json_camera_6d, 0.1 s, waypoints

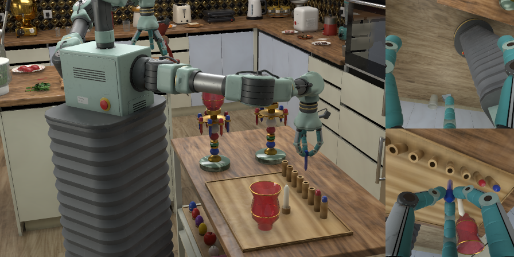R 391 80 1768, 4 94 35, 5 35 -94, 14, tips 0 -15 146, 12 7 146, -13 8 146. L -185 -333 2192, 4 94 34, 83 16 -53, 142, tips 0 82 147, 71 -41 147, -71 -41 147. Base. Camera 883, -4 -94 -34
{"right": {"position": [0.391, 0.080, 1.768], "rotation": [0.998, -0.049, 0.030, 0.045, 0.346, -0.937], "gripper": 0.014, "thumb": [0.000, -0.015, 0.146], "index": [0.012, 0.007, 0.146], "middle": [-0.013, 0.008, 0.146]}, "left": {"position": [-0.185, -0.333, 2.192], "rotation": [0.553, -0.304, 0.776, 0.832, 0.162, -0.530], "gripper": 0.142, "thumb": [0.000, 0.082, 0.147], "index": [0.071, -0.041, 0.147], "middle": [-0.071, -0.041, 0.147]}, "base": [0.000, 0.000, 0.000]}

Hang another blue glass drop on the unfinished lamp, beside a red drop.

{"right": {"position": [0.377, 0.046, 1.797], "rotation": [0.999, -0.044, 0.026, 0.040, 0.344, -0.938], "gripper": 0.001, "thumb": [0.000, -0.010, 0.144], "index": [0.005, 0.002, 0.142], "middle": [-0.006, 0.003, 0.142]}, "left": {"position": [-0.185, -0.332, 2.193], "rotation": [0.553, -0.304, 0.776, 0.832, 0.161, -0.530], "gripper": 0.142, "thumb": [0.000, 0.082, 0.147], "index": [0.071, -0.041, 0.147], "middle": [-0.071, -0.041, 0.147]}, "base": [0.000, 0.000, 0.000]}
